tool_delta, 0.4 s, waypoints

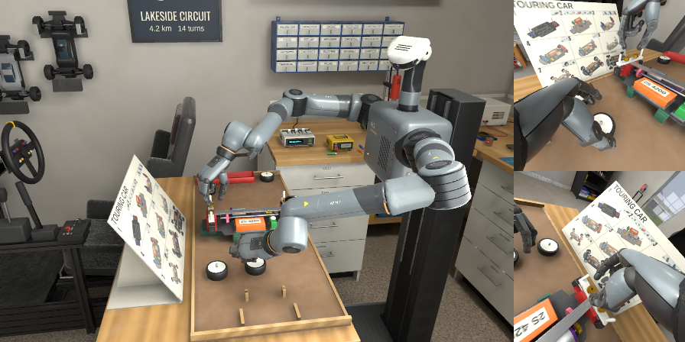R -133 583 1073, 1 100 1, -81 1 -59, 15, tips 17 25 123, 25 68 125, 6 44 75, -13 40 67. L -1 666 903, 7 82 57, 99 0 -12, 78, tips 17 1 123, 28 -94 125, 6 -94 125, -13 -40 66. Base. Camera 737, 0 41 91, 100 -1 0

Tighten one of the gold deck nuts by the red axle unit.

R495511512499500496501t500500500i501501500m500500500r500500500 L500500500500499500501t500500501i500500500m500500500r500500500 B500500501
